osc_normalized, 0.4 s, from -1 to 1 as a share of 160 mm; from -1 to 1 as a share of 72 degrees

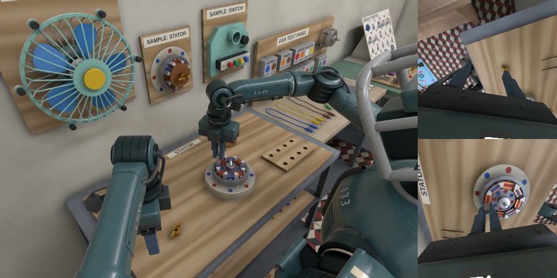R 501 14 112, 0 0 -100, -92 -38 0, 10. L 371 329 159, 0 0 -100, 87 -50 0, 70. Base. Camera 39 463 642, 60 -54 -59, -67 -74 -1

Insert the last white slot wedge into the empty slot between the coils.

[0.002, -0.004, -0.132, 0.000, 0.000, 0.000, 0.99, 0.000, 0.000, 0.000, 0.000, 0.000, 0.000, -0.28, 0.000, 0.000, 0.000]
